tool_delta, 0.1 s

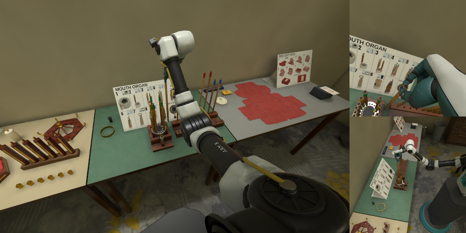R -46 353 645, -25 97 -2, -9 0 100, 1, tips 15 34 124, 16 55 126, 7 45 63, -10 42 56, -22 42 51. Base. Head -32 44. Camera 762, 0 70 72, 100 0 0

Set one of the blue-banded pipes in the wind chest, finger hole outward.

R523511505508501469499t501509498i502492497m500500500r500500500l501499500 B500500500
